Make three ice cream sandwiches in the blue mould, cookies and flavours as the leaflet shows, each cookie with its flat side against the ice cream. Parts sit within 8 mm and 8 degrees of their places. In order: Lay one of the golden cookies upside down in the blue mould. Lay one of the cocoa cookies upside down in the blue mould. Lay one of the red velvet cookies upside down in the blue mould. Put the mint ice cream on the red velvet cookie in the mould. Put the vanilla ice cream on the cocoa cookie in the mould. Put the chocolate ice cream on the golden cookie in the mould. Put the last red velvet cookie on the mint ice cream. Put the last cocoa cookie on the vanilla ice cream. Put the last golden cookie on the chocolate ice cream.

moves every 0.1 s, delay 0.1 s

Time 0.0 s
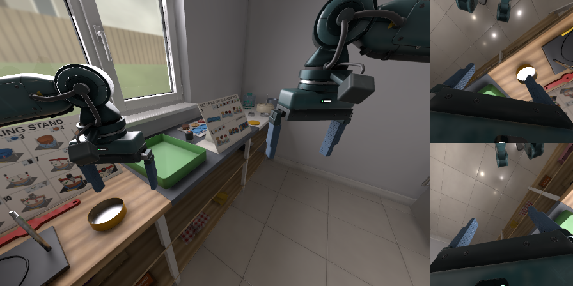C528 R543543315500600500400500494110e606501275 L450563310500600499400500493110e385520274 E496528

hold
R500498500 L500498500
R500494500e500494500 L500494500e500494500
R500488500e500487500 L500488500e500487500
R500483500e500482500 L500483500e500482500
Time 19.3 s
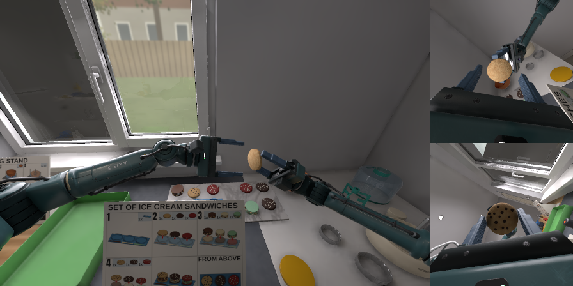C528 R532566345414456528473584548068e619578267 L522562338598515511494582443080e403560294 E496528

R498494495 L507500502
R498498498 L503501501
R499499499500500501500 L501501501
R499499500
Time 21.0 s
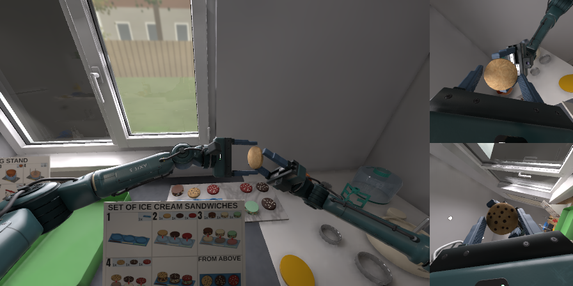C528 R531564343417452528468582548068e619580266 L532563340599511512498582443074e412564298 E496528

L500500500500500500497
hold
L500500500500500500497
hold
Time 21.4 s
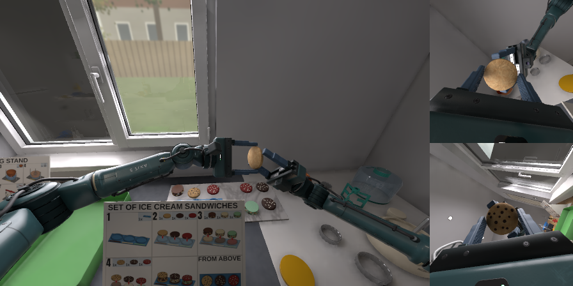C528 R531564343417452528468582548068e619580266 L532563340599511512498582443070e412563298 E496528

R500500500500500500511 L500500500500500500497
hold
L500500500500500500497
hold
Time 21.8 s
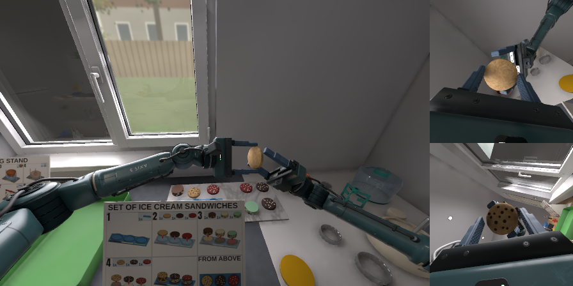C528 R531564343417452528468582548079e619580266 L532563340599511512498582443069e412564298 E496528

R501500500 L499500500
R505500501 L494499499
R511500503500500499500 L488497497
R518501507500501496500 L478495494500499501500
R524504512499503491500 L467494492498498502500e469483487
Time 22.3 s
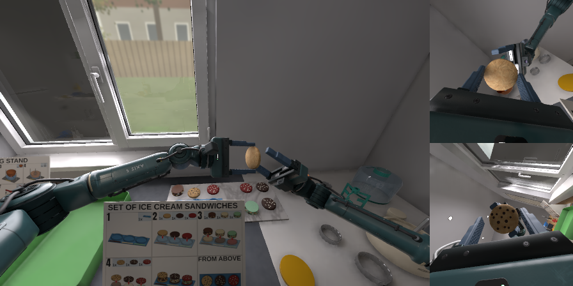C528 R534564343417452528469582548079e620579265 L529562340599511512498582443069e410563297 E496528

R526511517498505484500 L456495492494495506500e460470481
R525518521497507478500 L448497494490492510500e457459475
R524523524497508476500e506486498 L444502499487489512500e461454471
R522528526497508475500e505481502 L444508503485487514500
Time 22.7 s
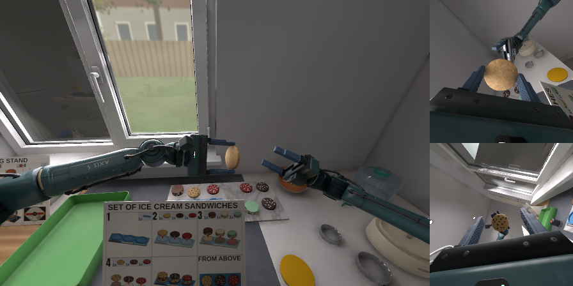C528 R546569352410477536496589546079e625569263 L508560337595524520496575434069e389546285 E496528

R520533528497508476500e502480509 L446515509484486516500
R519534529498508477500 L448521515483486517500
R516538530497508477500 L452528519482486517500
R514539530497508478500 L456533522482486517500
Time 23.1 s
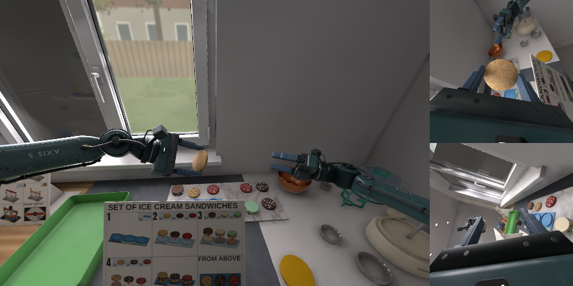C528 R555584364413512547533585541079e624564268 L484568341581551530496555417069e383532277 E496528

R512540530497507478500 L461538524483486516500
R512541529497507478500 L466543524484486516500
R511541529498507478500 L471546524485486516500
R510541528498507478500 L475548524485487515500e526494523
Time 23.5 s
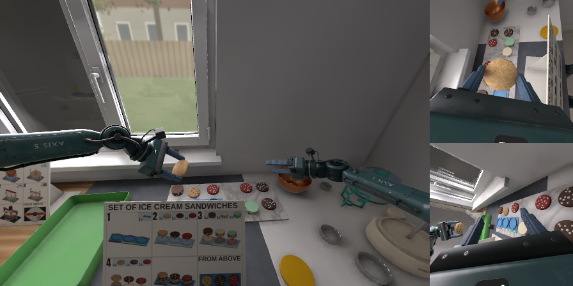C528 R560600375424538553560573534079e621563275 L470583350562573529503535406069e386528279 E496528

R509542528497508478500 L478551522485487515500e530502527
R509542527497508478500 L482553521486487515500e533509528
R508541526497507478500e474488531 L486555518487488514500e537514529
R507541524497508477500 L488555516487489513500e538523527
